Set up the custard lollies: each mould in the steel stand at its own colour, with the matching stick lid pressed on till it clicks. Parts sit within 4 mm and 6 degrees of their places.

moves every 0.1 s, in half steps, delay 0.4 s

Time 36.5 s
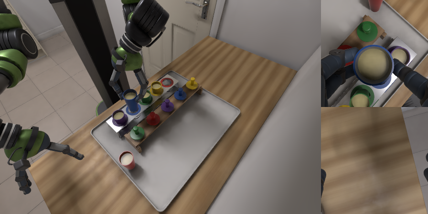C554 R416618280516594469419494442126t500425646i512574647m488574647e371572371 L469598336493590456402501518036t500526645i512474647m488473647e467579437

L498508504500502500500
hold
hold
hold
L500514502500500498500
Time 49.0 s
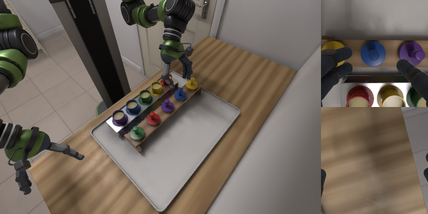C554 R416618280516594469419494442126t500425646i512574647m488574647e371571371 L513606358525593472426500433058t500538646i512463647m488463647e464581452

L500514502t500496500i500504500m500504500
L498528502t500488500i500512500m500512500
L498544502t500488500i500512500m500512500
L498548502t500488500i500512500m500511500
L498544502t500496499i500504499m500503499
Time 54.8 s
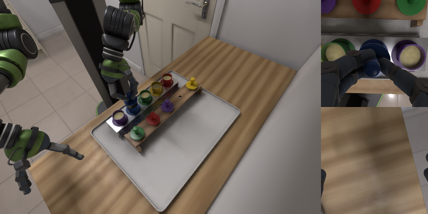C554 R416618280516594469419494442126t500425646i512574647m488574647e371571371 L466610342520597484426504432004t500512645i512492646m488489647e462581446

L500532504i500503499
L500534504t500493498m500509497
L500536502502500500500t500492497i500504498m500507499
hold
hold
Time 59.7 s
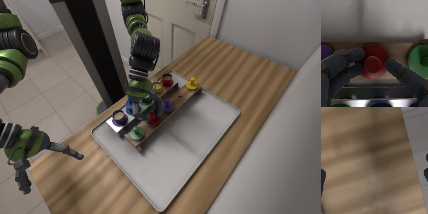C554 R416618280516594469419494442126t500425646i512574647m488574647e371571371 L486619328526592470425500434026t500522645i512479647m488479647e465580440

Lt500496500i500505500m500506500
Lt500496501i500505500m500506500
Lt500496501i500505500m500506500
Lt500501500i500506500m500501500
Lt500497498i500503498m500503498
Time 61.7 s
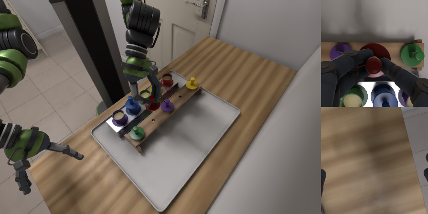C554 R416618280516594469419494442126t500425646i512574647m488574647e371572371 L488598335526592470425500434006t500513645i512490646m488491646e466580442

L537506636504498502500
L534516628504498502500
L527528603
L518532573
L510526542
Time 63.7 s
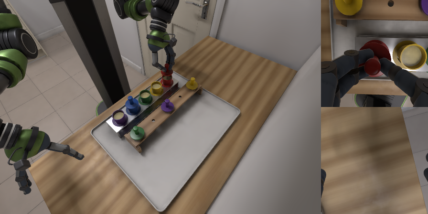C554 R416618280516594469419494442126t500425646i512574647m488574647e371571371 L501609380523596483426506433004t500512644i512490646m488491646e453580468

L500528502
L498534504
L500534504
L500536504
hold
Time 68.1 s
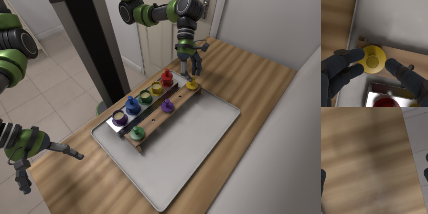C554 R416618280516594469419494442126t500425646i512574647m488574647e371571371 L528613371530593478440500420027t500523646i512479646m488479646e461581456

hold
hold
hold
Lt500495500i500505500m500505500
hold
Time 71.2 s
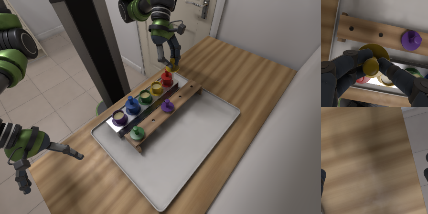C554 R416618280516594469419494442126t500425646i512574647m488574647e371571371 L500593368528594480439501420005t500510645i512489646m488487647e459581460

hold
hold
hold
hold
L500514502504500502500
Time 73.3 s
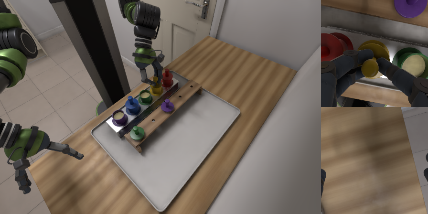C554 R416617281516594469419494442126t500425646i512574647m488574647e371571371 L489614367525596486439504421004t500510644i512490645m488488645e458580468

L502514504
L502506504
L500502504
L500500504
hold
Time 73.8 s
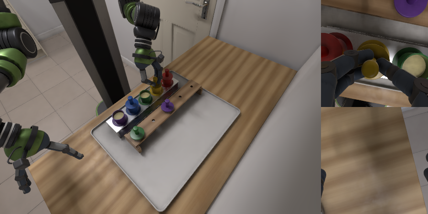C554 R415617281516594469419494442126t500425646i512574647m488574647e371571371 L489615367526596486439505421004t500509644i512490645m488487644e458581467

hold
hold
hold
hold
L500502502t500496498i500502499m500503499
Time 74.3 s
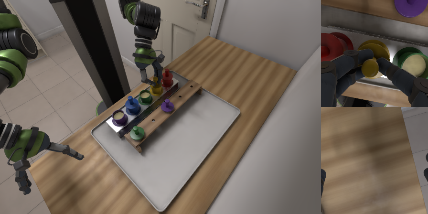C554 R416618280516594469419494442126t500425646i512574647m488574647e371571371 L489614367525596487439505421004t500510645i512490646m488488645e458581467

L500500502t500499500i500500499m500501500
L500496502t500502500i500498500m500498500
L500490502t500503500i500497500m500497500
L500474502t500504500i500496500m500496500
L502456500t500510500i500492500m500491500
L504432494498502498500i500492501m500493501
L509418484496502498500m500496501
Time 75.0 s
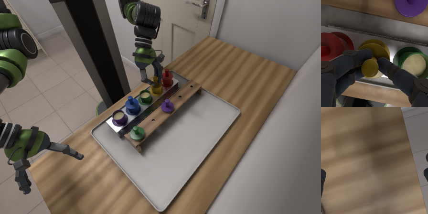C554 R416618280516594469419494442126t500425646i512574647m488574647e371571371 L489614367525596487439505421008t500512645i512488646m488486646e458581467

L518418463494504496500
L527434441492504496500
L536464420492506494500
L542496408490506494500
L542528410490506494500t500501501
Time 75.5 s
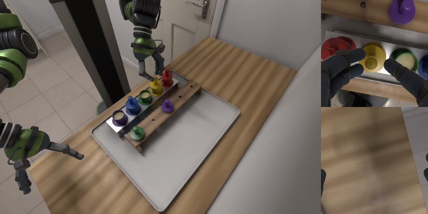C554 R416617280516594469419494442126t500425646i512574647m488574647e371571371 L490601364526595484438504421026t500522645i512479647m488479646e460581461

L536552422490504494500
L525558447492504496500
L515554471
L506536490
L502520498498500498500
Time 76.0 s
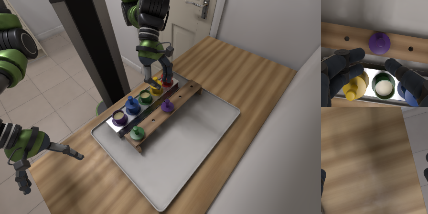C554 R416618280516594469419494442126t500425646i512574647m488574647e371571371 L498601346528593477436501424027t500523646i512479647m488479646e465581447

hold
L500502502
hold
hold
L500514502
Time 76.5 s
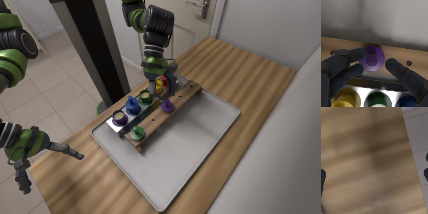C554 R416618280516594469419494442126t500425646i512574647m488574647e371572371 L500608342529592475435500424027t500523646i512479647m488479646e465581447

L500528502
L500544502
L500548502
L500544502
L500536502
L498522502
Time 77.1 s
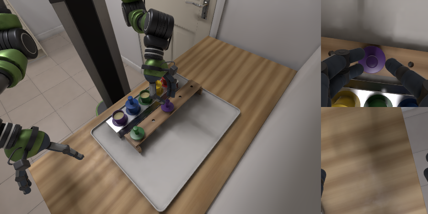C554 R416618280516594469419494442126t500425646i512574647m488574647e371571371 L500612342529592475435500424027t500523646i512479647m488479646e465581448

hold
hold
hold
hold
Lt500494500i500505500m500505500
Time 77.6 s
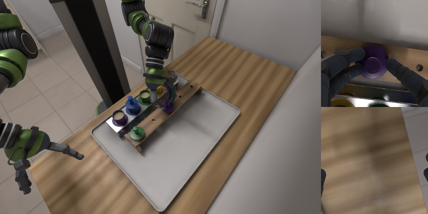C554 R416618280516594469419494442126t500425646i512574647m488574647e371571371 L500619342529592475435500424027t500523646i512479647m488479646e464581449

hold
Lt500494500i500505500m500505500
Lt500494500i500506500m500505500
Lt500494500i500505500m500505500
Lt500494500i500506500m500505500
Lt500494500i500506500m500505500
Lt500498499i500501499m500501500
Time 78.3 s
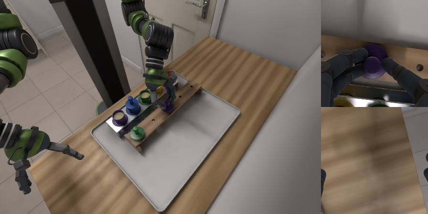C554 R416618280516594469419494442126t500425646i512574647m488574647e371571371 L500619342529592475435500424016t500517646i512484647m488484646e464581449

Lt500495497i500503498m500503498
Lt500492496i500505497m500505497
Lt500490496i500507497m500507497
hold
L500488502t500492497
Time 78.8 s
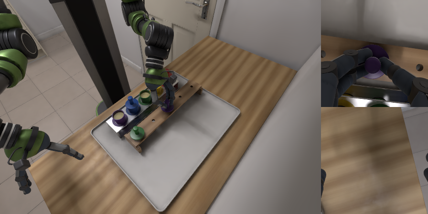C554 R416618280516594469419494442126t500425646i512574647m488574647e371571371 L500619342529592475435500424008t500512646i512488647m488487647e464581449

L500470502t500493497m500508497
L500448502
L500432502
L494420500500502500500i500503499
L484414497
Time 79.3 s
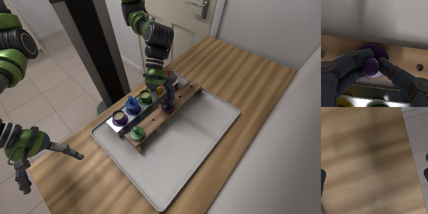C554 R416618280516594469419494442126t500425646i512574647m488574647e371571371 L500619342529592475435500424004t500510645i512490646m488487646e464581449

L460414492502506502500t500494497i500502499
L429422483502510502500t500493497i500503499
L401436477502514502500
L385454474504518502500
L376470472504518504500m500509497
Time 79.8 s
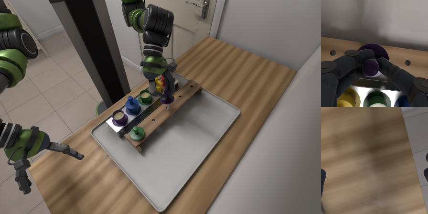C554 R416618280516594469419494442126t500425646i512574647m488574647e371571371 L499605342529592474434500425004t500510645i512491646m488487646e465581446

L372484470504518504500
L372498470502518504500
L376510472502516504500
L393522477502514504500
L421530484
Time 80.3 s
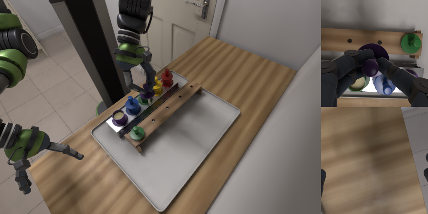C554 R416618280516594469419494442126t500425646i512574647m488574647e371571371 L480593337526593474427501431004t500510645i512491646m488487646e465580440

L451528490
hold
L492508500
hold
hold
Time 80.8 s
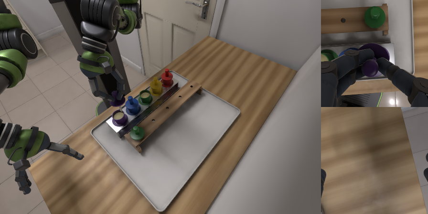C554 R416618280516594469419494442126t500425646i512574647m488574647e371571371 L455596331521594474420501439004t500510645i512491646m488487646e461579435

hold
L500512502506500502500
L500528500512500501500
L500546500516500503500
L500556500516500503500
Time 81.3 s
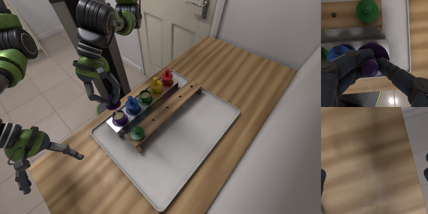C554 R416618280516594469419494442126t500425646i512574647m488574647e371571371 L454598330520594473420500440004t500510645i512491646m488487646e461579435

L500554500
L500548502
L500538502
L502530504
L500526504t500494498m500510496
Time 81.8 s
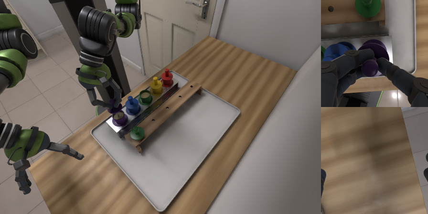C554 R416618280516594469419494442126t500425646i512574647m488574647e371571371 L454606330519597482420504440004t500510645i512491646m488487646e461578433

L500526502
L500528502
L500534504m500508497
L500536504
L502534504t500493497i500504499m500506499
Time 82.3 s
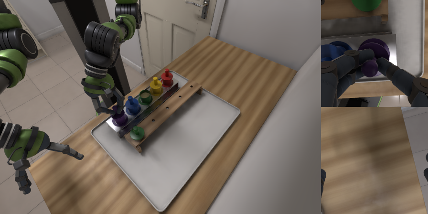C554 R416618280516594469419494442126t500425646i512574647m488574647e371572371 L454613330519597483420505440004t500510645i512491646m488487646e461579434

L502534504
hold
L502524504
L502512506
L502506506
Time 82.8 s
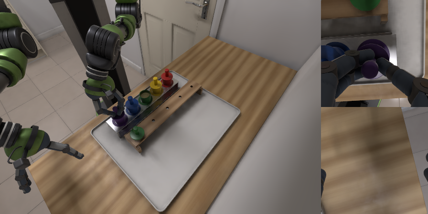C554 R416617281516594468419494442126t500425646i512574647m488574647e371571371 L454615330519597482420504440003t500509644i512491646m488487644e461579434

L502500506
L500498504
hold
L500500504
hold
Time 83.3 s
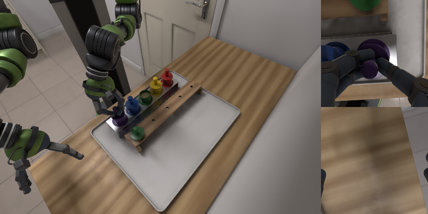C554 R416618280516594469419494442126t500425646i512574647m488574647e371571371 L454614330519597483420505440003t500509644i512492646m488487644e461579434

hold
Lt500496499i500502499m500503500
L500498502t500499500i500499500m500501500
L500494502t500501500i500498500m500499500
L500488504t500503500i500497500m500497500
L502474502t500504500i500496500m500496500
L504460500t500510500i500490500m500491500
L514448491498502498500t500510500i500490500m500491500
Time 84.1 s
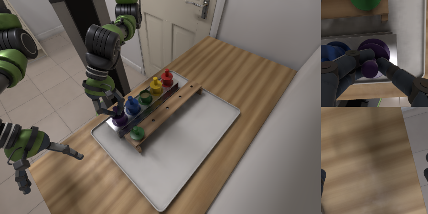C554 R416618280516594469419494442126t500425646i512574647m488574647e371571371 L454614330518597483420505440005t500510645i512491646m488486646e461579434

L529446479494502496500m500495500
L552454457486504495500m500500501
L571468442482504493500
L579488434480504493500
L577508436480504493500
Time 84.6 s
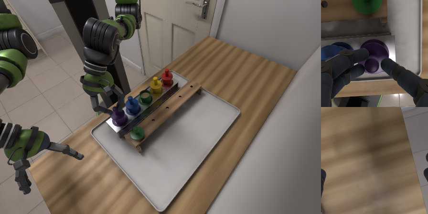C554 R416617280516594469419494442126t500425646i512574647m488574647e371571371 L455607329519597482420505440024t500520645i512481646m488477646e461578432

L560526453484504495500
L539532470488502497500
L519526487
hold
hold
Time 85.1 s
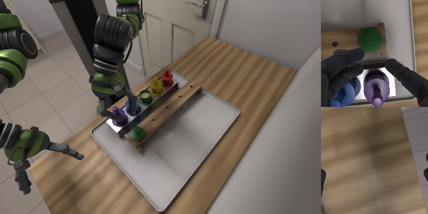C554 R416618280516594469419494442126t500425646i512574647m488574647e371572371 L469604316522593470418501442027t500523645i512479646m488478647e464576426

hold
hold
L500514502
L500530502
L500544504
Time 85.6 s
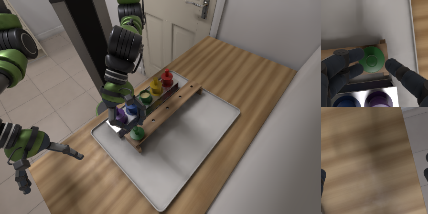C554 R416618280516594469419494442126t500425646i512574647m488574647e371572371 L472608313523591466418500443027t500523645i512479646m488478647e465576426

L500548502
L500544504
L500536502
L500522502
L500510502
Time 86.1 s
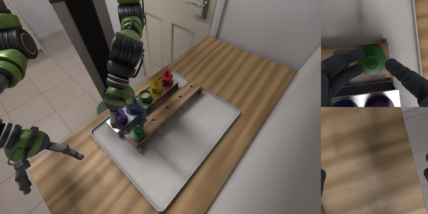C554 R416618280516594469419494442126t500425646i512574647m488574647e371572371 L472613313523591467418500443027t500523645i512479646m488479647e465577427

hold
hold
hold
Lt500496500i500505500m500505500
hold
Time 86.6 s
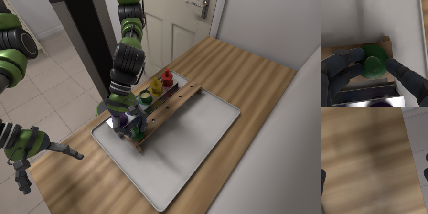C554 R416618280516594469419494442126t500425646i512574647m488574647e371572371 L472619313523591466418500443027t500523645i512479646m488479647e465577428

Lm500505500
Lt500496500i500505500m500506500
Lt500496500i500505500m500505500
Lt500496500m500506500
Lt500496500i500505500m500506499
Lt500496500i500505500m500506499
Lt500501500i500505500m500501500
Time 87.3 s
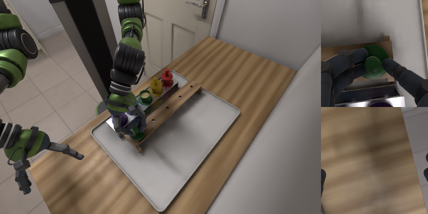C554 R416618280516594469419494442126t500425646i512574647m488574647e371572371 L472619313523591466418500443017t500518645i512484646m488484647e465577428

Lt500499500i500501500m500501500
Lt500496499i500502499m500503499
Lt500492497i500504498m500506498
Lt500491496i500506497m500507497
hold
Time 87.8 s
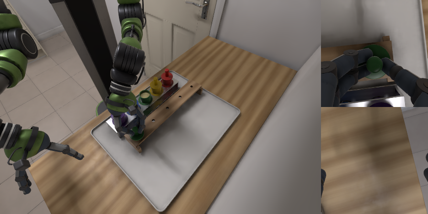C554 R416618280516594469419494442126t500425646i512574647m488574647e371572371 L472619313523591466418500443009t500515646i512490647m488490647e465577428

L500488502t500492497m500508497
L500468502i500506498
L500444502
L500426502
L501414512
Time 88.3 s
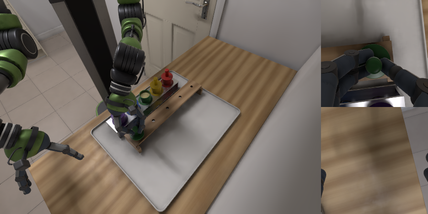C554 R416618280516594469419494442126t500425646i512574647m488574647e371572371 L472619313523591466418500443006t500513645i512490646m488490647e465577428

L503404528502500500500
L507408558
L510420590504502502500
L514442617
L517462633504500504500
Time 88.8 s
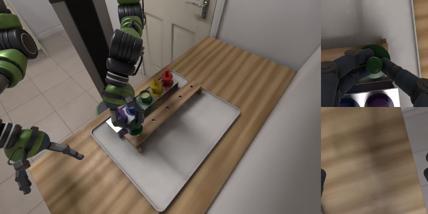C554 R416618280516594469419494442126t500425646i512574647m488574647e371572371 L472606314523591466418500443005t500513645i512491646m488491647e465577427

L517482639506500504500
L517502639
L514518621
L509532592504500502500
L505532558
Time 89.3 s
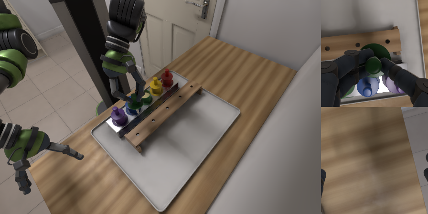C554 R416618280516594469419494442126t500425646i512574647m488574647e371572371 L475593331522592467417500444005t500513645i512491646m488491647e465579437

Lt500495499i500504499m500505498
hold
hold
Li500504498
L500500504
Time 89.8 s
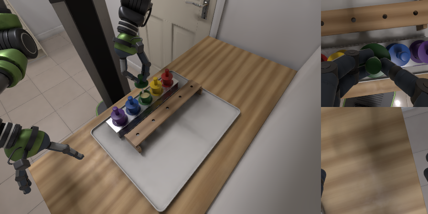C554 R416617280516594469419494442126t500425646i512574647m488574647e371571371 L477597354520593470417500444005t500513645i512490646m488491647e461581457

L500502504
L500514504
L500530504502500500500
L500548506
L500556506502500500500
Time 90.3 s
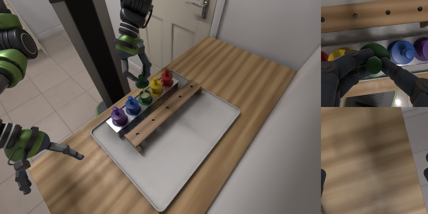C554 R416618280516594469419494442126t500425646i512574647m488574647e371571371 L477598355520593470417500444006t500513645i512490646m488491647e461581458

L500556506
L500548504
L500540504
L500530502
L500528502
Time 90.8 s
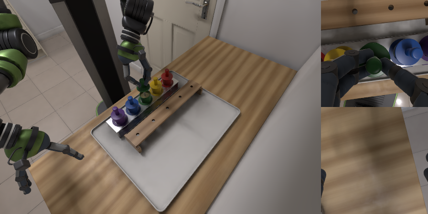C554 R416618280516594469419494442126t500425646i512574647m488574647e371571371 L477606355520594472417501444006t500513645i512490646m488491647e460581461

L500526502
L500530502
L500534504t500493497i500505498m500506498
L500536502
L500540502t500492496i500505498
